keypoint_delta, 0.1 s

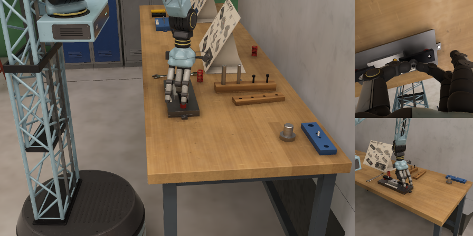R 12 698 1561, -2 100 -7, -24 -7 -97, 10, tips 0 -18 157, 30 97 175, 0 15 160, -30 101 174. Base. Camera 775, 0 47 89, 100 1 0

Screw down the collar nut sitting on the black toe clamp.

R502501498499499491488501518t500509495i500498500m500484491r500498501 B500500500
